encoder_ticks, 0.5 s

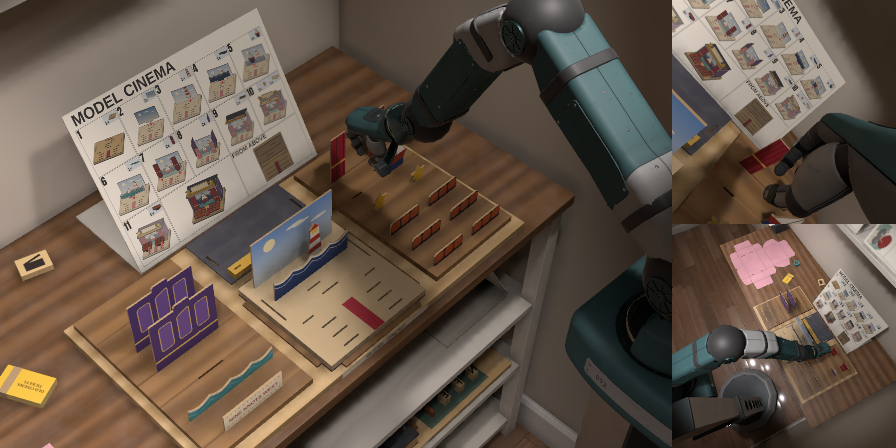R joints 99 55 96 -18 -13, -31 -642 150, -16 -16 -97, 3 -99 16, 5, tips 15 32 124, 16 61 125, 6 44 74. Torso joints 782. Base. Camera 882 315 1380, -45 -51 -73, -75 66 0
3171,2673,3144,1841,1898,5,15,32,124,16,61,125,6,44,74,782,0,0,2048

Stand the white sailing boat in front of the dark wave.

3250,2761,2955,1975,1761,5,15,32,124,16,61,125,6,44,73,782,0,0,2048
